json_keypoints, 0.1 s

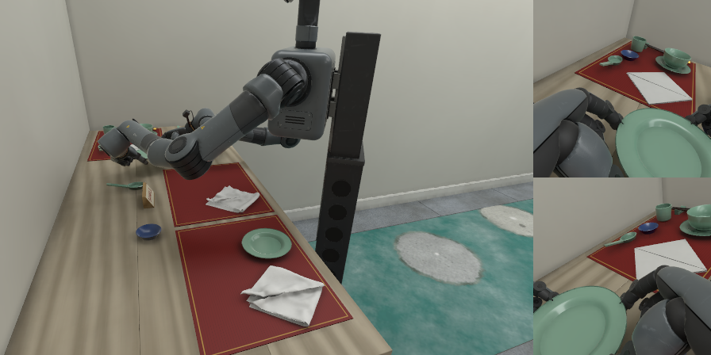R 592 -54 837, 28 68 -68, 88 -46 -9, 29, tips 16 15 124, 26 77 125, 6 44 73, -13 40 65. L 634 51 837, -27 -68 -68, -95 29 9, 33, tips 16 -13 123, 27 -79 124, 6 -44 74, -13 -41 66. Base. Camera -74 1061 1319, 19 -89 -42, -97 -23 5
{"right": {"points": [558.5, -135.2, 918.4, 570.7, -42.8, 839.0, 613.9, -65.2, 834.6], "thumb": [15.9, 15.0, 123.6], "index": [26.3, 77.2, 125.4], "middle": [5.6, 43.6, 73.3], "ring": [-13.1, 40.3, 65.3]}, "left": {"points": [667.2, 132.6, 917.7, 609.4, 58.3, 838.8, 659.4, 42.8, 834.3], "thumb": [16.4, -12.6, 123.2], "index": [26.5, -79.4, 124.5], "middle": [5.6, -43.8, 74.0], "ring": [-13.1, -40.5, 66.0]}, "base": [0.0, 0.0, 0.000]}

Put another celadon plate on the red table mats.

{"right": {"points": [540.3, -134.6, 918.2, 560.4, -43.8, 838.8, 600.3, -68.7, 834.6], "thumb": [17.1, 16.2, 123.5], "index": [26.2, 76.1, 125.3], "middle": [5.6, 43.7, 72.8], "ring": [-13.2, 40.3, 64.8]}, "left": {"points": [667.8, 122.2, 918.5, 604.7, 52.5, 839.6, 652.6, 33.4, 835.1], "thumb": [17.0, -13.1, 123.3], "index": [26.5, -78.7, 124.5], "middle": [5.6, -43.8, 74.1], "ring": [-13.2, -40.5, 66.1]}}
